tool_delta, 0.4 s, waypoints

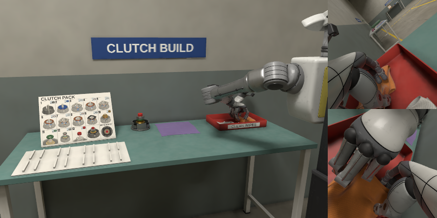R 552 525 1839, 21 97 14, -94 24 -23, 34, tips 15 26 134, 26 76 136, 7 76 135, -11 44 72. L 560 519 1746, 22 97 12, -94 24 -23, 34, tips 14 -26 134, 26 -75 135, 7 -76 135, -11 -44 71. Base. Camera 564, 0 25 97, 100 0 0

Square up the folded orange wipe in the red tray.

R514511391474502502501t500499500i500500500m500501500r500500500 L518516390474500501501t499501500i500499501m500500500r500500500 B500500500
